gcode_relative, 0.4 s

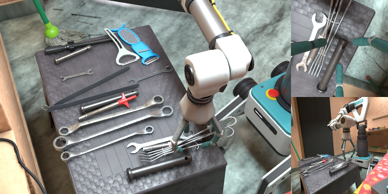R 476 34 517, -2 -6 -100, 29 96 -7, 57, tips 0 -34 199, 31 18 199, -31 18 199. Camera 894 527 1464, -32 -55 -77, -88 48 1

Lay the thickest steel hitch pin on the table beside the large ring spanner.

G91 G1 X67.9 Y4.0 Z-1.3 A-1.5 B0.7 C4.7 S36.7
M100 (thumb) 0.0 8.8 -2.3
M100 (index) -10.5 -6.0 -2.7
M100 (middle) 10.6 -6.3 -2.7
